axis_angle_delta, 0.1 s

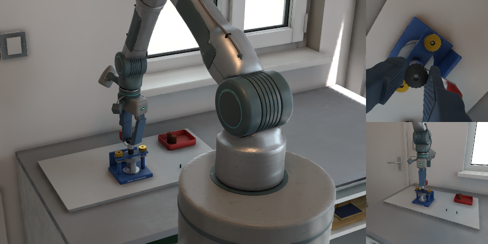R 621 44 141, 9 3 -100, 94 33 9, 26. Base. Camera -915 680 977, 80 -43 -43, -47 -88 1

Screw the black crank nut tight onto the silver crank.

position: 0.1 -0.7 0.0; rotation: 0.00 0.00 -1.00 28.5; gripper: 1.7
base: 0.0 0.0 0.0
